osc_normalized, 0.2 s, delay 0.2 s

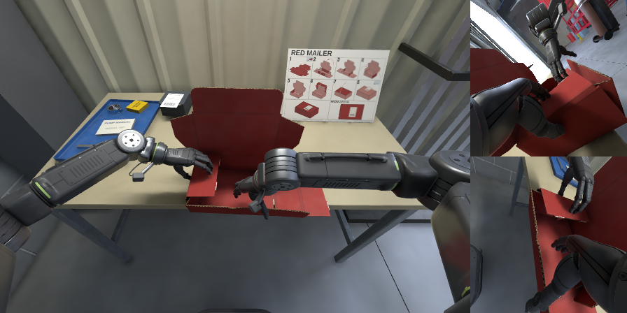R 400 -44 845, -18 -16 -97, 71 66 -24, 81, tips 13 -17 99, 17 97 99, 3 99 99, -10 101 95, -24 98 78. L 497 114 861, 3 -42 -91, -3 91 -42, 58, tips 13 -8 105, 18 -77 105, 4 -79 105, -11 -73 102, -23 -71 91. Base. Head 0 47. Camera 131 1 1336, 68 0 -73, 0 -100 0

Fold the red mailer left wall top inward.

[0.079, -0.004, -0.035, 0.000, 0.000, 0.000, -1.00, 0.000, 0.000, 0.000, 0.000, 0.000, 0.000, 0.000, 0.000, 0.000, 0.000, 0.000, 0.000, 0.000, 0.000, 0.000, 0.000, 0.000, 0.000, 0.000, 0.000, 0.000, 0.07, 0.000, 0.000, 0.000, 0.000, 0.000, 0.000, 0.000, 0.000, 0.000, 0.000, 0.000, 0.000, 0.000, 0.000, 0.000, 0.000, 0.000, 0.000, 0.000, 0.000]
